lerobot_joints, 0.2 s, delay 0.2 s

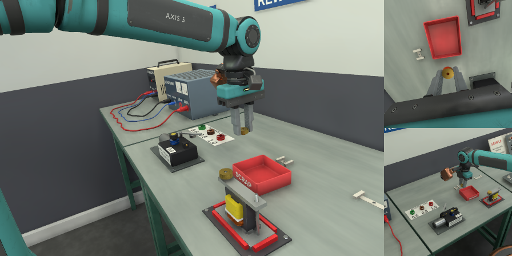R joints 2 -5 109 0 75 -77, 603 -22 119, 1 0 -100, -96 27 -1, 26. Camera 129 -408 357, 58 74 -34, 75 -65 -12
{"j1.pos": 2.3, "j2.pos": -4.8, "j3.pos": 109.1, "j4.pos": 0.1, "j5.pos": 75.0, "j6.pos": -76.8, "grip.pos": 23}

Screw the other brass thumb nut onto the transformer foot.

{"j1.pos": 13.8, "j2.pos": -13.0, "j3.pos": 114.6, "j4.pos": -0.1, "j5.pos": 78.1, "j6.pos": -134.6, "grip.pos": 0}
